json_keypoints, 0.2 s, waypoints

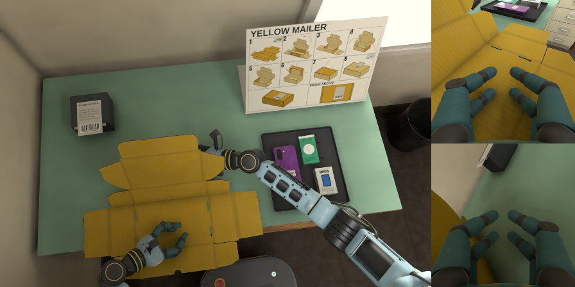R 550 177 61, 30 86 -41, 50 -51 -70, 12, tips 19 -14 131, 19 14 131, -19 14 131, -19 -14 131. L 331 229 30, 39 -80 -47, -90 -44 1, 18, tips 19 17 131, 19 -17 131, -19 -20 130, -19 17 131. Base. Camera 236 149 1104, 31 -7 -95, -17 -99 1
{"right": {"points": [513.7, 73.6, 110.7, 542.1, 184.8, 72.2, 558.0, 168.4, 49.9], "thumb": [18.6, -14.0, 131.0], "index": [18.6, 14.1, 131.0], "middle": [-18.6, 14.1, 131.2], "ring": [-18.6, -14.3, 131.3]}, "left": {"points": [284.1, 324.5, 85.9, 313.8, 220.8, 30.1, 347.5, 237.4, 29.7], "thumb": [18.6, 17.1, 130.9], "index": [18.6, -16.7, 131.1], "middle": [-18.6, -20.0, 129.9], "ring": [-18.6, 17.4, 131.0]}, "base": [0.0, 0.0, 0.000]}

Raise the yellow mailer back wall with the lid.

{"right": {"points": [510.5, 79.2, 143.5, 519.1, 190.2, 96.0, 537.7, 175.0, 74.8], "thumb": [18.6, -13.6, 131.4], "index": [18.6, 13.8, 131.6], "middle": [-18.6, 13.8, 131.1], "ring": [-18.6, -14.1, 131.2]}, "left": {"points": [271.1, 315.6, 73.9, 319.3, 217.6, 21.2, 347.3, 237.8, 20.6], "thumb": [18.6, 15.8, 130.9], "index": [18.6, -15.1, 131.2], "middle": [-18.6, -17.3, 130.7], "ring": [-18.6, 15.2, 131.1]}, "base": [0.0, -0.1, 0.000]}
